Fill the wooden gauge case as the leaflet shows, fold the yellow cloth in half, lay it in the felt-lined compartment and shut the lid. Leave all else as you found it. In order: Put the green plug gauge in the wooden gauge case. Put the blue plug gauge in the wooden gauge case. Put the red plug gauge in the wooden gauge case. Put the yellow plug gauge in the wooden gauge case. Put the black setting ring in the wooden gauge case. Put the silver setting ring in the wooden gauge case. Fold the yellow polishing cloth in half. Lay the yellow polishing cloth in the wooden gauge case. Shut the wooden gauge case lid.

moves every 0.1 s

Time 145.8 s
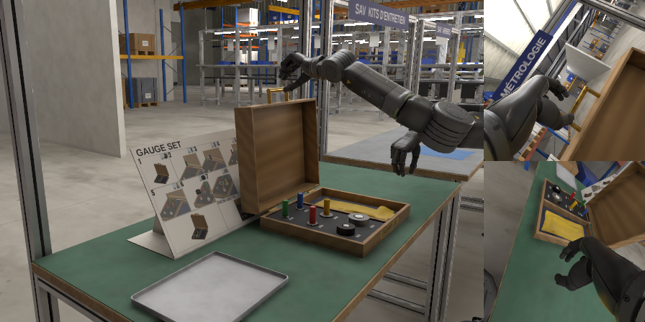C513 R638588593500600500413499452034t515522624i523571625m506572625r490540566l479539560e693546677 L531512574437559550510570429036t515479624i524427625m506427625r490460566l479461559e618535492

L496504504t500498500i500502500m500502500
L489510509t500495500i500504500m500504500
L486515513
L486514513501500501500t500496500i500504500m500504500
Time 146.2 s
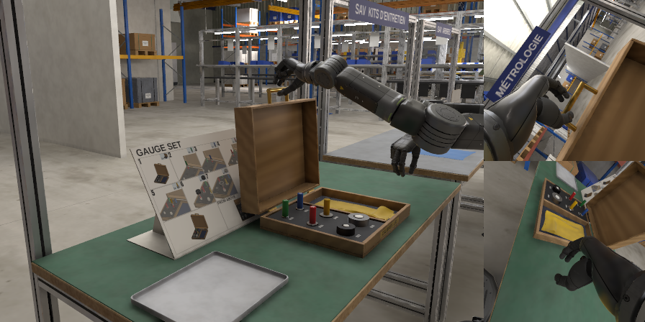C513 R638589593500600500413499452034t515522624i523571625m506572625r490540566l479539560e693546677 L526517578437560550510570429028t515474624i524431625m506431625r490460566l479461559e616536497

L490510510t500497500i500504500m500504500
L494506507t500497500i500504500m500504500
L498501503t500497500i500499500m500504500
Lt500497500m500504500
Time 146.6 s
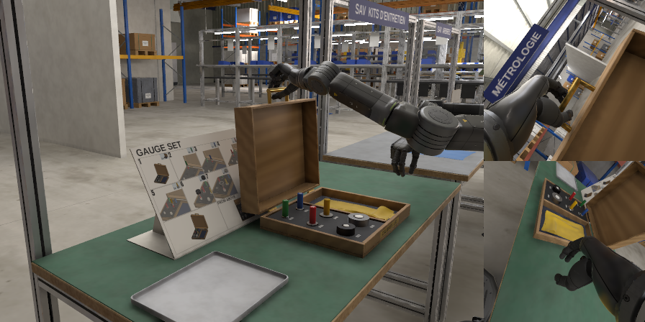C513 R638588593500600500413499452034t515522624i523571625m506572625r490540566l479539560e693546677 L523520580437558551509571430022t515471624i524433625m506436625r490460566l479461559e615538501

Lt500496500m500504500
Lm500504500
Lt500496500m500504500
Lt500496500m500504500
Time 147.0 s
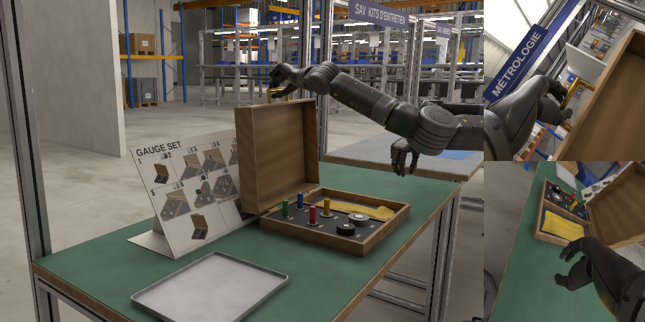C513 R638588593500600500413499452034t515522624i523571625m506572625r490540566l479539560e693546677 L523520580437558551509571430016t516467624i524431625m506441625r490460566l479461559e615538501

Lm500504500
Lt499497500m500504500
Lt499497500m500504500
Lt500496500m500505500
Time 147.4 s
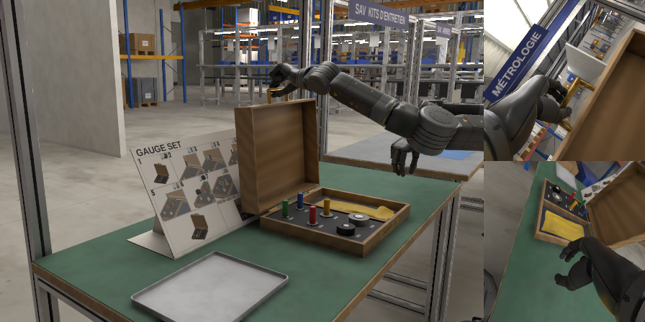C513 R638589593500600500413499452034t515522624i523571625m506572625r490540566l479539560e693546677 L523520580437558551509571430010t515464624i524431625m506446625r490460566l479461559e615538501

Lt500500499m501500500
Lt500495498i500503500m500501499l500500499
Lt501489496i499506499m500503498r500500497l501500498
Li499505499m499504498l501500497
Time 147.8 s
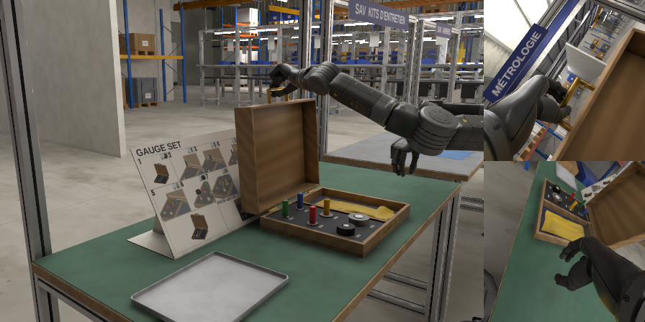C513 R638589593500600500413499452034t515522624i523571625m506572625r490540566l479539560e693546677 L523520580437559550509571430004t516460623i523436625m506448624r490460564l479461558e615538501

L505497499t500494498i500501499m500501499r500500497
L511494494499500500500t500495499i500501500m500501500r500500497l501500497e504496487
L520493487499500499500t500493498m500503499
L530491479499500499500t500492497i500504499m499505497r500500497l500500498
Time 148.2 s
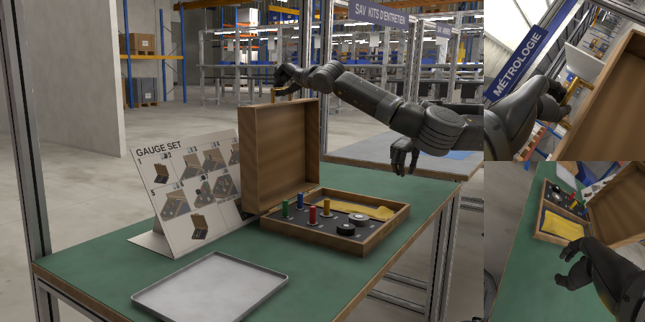C513 R637589593500600500413499452034t515522624i523571625m506572625r490540566l479539560e693546677 L527519576437560550510570429002t516459623i523436625m506448625r491460561l480461555e616537496

L537493473499500499500t500489496m499506497r500500497l500500498
L541496470498500498500t501487495i499505499l500499498
L542498468t501486494i499505499m500506497r499499498l500499498e523501455
L543501468498501498500t500486494e526500456
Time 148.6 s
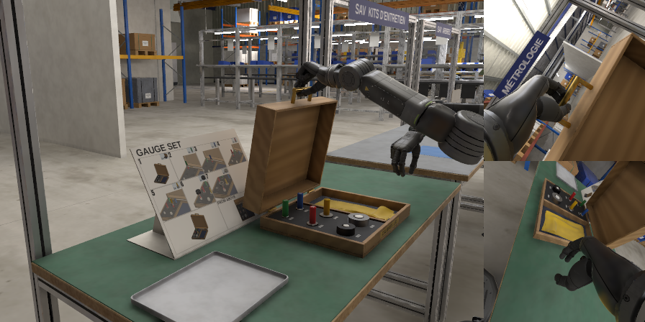C513 R638588593500600500413499452034t515522624i523571625m506572625r490540566l479539560e693546677 L543519564438562548512568428000t517457623i523438624m506450623r490459558l479460552e624538477

L543504468498501497500t500486494i500506498m500506497r500499498l500499499
L542507469r500499499
L541509470498500498500r500499499l500499499
L541512470498500498500r500499499l500499499
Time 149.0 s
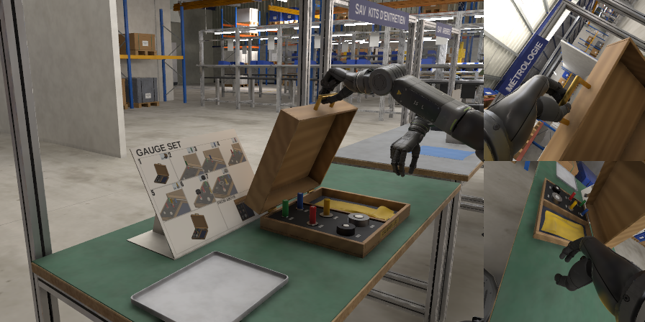C513 R637588593500600500413499452034t515522624i523571625m506572625r490540566l479539560e693546677 L559524551440565546514566426000t518457622i523439624m506451623r490458557l478459551e637540461

L541515470498501497500t499486494r500499499
L540519470498501497500r500499499
L538521471498501498500t498486494i499503499
L537524472498500498500m499505497
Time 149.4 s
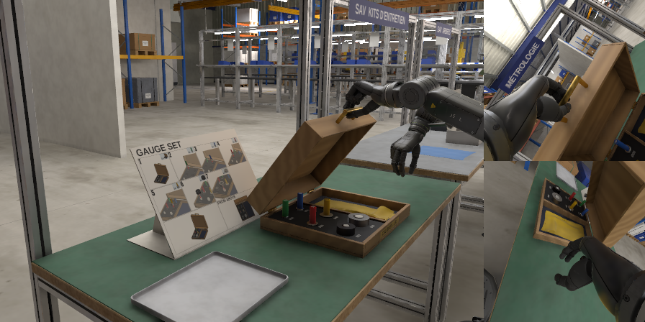C513 R638589593500600500413499452034t515522624i523571625m506572625r490540566l479539560e693546677 L575534539442568546516564425000t518456622i523439624m506451623r490457556l478458551e653542448

L535527473498500498500
L533530474498500497500
L531532476498501497500e540508486
L530535477498501498500e541511488
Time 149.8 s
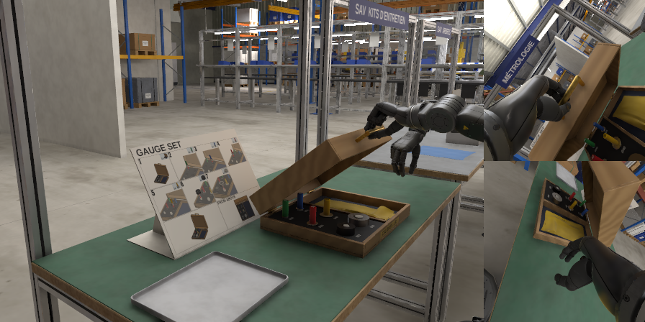C513 R638588593500600500413499452034t515522624i523571625m506572625r490540566l479539560e693546677 L587548529445571544518562423000t518455622i522438624m506451623r490457556l478458551e672544440

L528536478498501498500t497488495i500505499m500506497e539512491
L526539480497500498500t497489495m500505497e536513494
L524541481497500498500
L523543482498501497500i500506498
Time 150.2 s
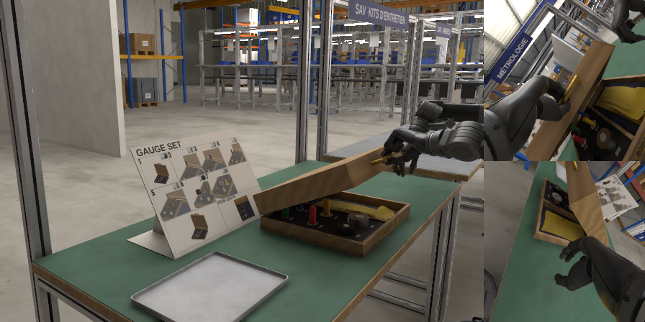C513 R638589593500600500413499452034t515522624i523571625m506572625r490540566l479539560e693546677 L597565521446573542520559422000t518455622i523438624m507451623r490457556l478458551e687549437

L520545484498501497500
L518547486497501498500m499506497
L515546488497500498500t496489495i500505499
L512543491498500498500
